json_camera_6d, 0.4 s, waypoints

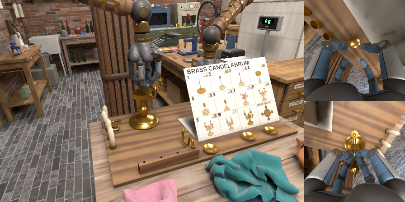R -25 -68 819, 5 89 45, -98 -4 19, 6, tips 0 -12 177, 12 1 176, 4 14 176, -12 -3 177. L 283 -48 1013, 4 90 44, 44 38 -81, 64, tips 0 41 179, 42 0 179, 0 -42 179, -41 0 179. Base. Camera 515, -4 -90 -44
{"right": {"position": [-0.025, -0.068, 0.819], "rotation": [-0.189, 0.447, -0.875, -0.981, -0.040, 0.191], "gripper": 0.006, "thumb": [0.000, -0.012, 0.177], "index": [0.012, 0.001, 0.176], "middle": [0.004, 0.014, 0.176], "ring": [-0.012, -0.003, 0.177]}, "left": {"position": [0.283, -0.048, 1.013], "rotation": [0.898, -0.227, 0.377, 0.438, 0.381, -0.814], "gripper": 0.064, "thumb": [0.000, 0.041, 0.179], "index": [0.042, 0.000, 0.179], "middle": [0.000, -0.042, 0.179], "ring": [-0.041, 0.000, 0.179]}, "base": [0.000, 0.000, 0.000]}

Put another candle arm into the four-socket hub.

{"right": {"position": [-0.030, -0.068, 0.821], "rotation": [-0.189, 0.447, -0.874, -0.981, -0.039, 0.192], "gripper": 0.000, "thumb": [0.000, -0.004, 0.172], "index": [0.004, -0.001, 0.171], "middle": [0.000, 0.003, 0.170], "ring": [-0.001, 0.000, 0.170]}, "left": {"position": [0.283, -0.049, 1.013], "rotation": [0.898, -0.228, 0.377, 0.438, 0.381, -0.814], "gripper": 0.064, "thumb": [0.000, 0.042, 0.178], "index": [0.042, 0.000, 0.179], "middle": [0.000, -0.042, 0.178], "ring": [-0.041, 0.000, 0.179]}, "base": [0.000, 0.000, 0.000]}
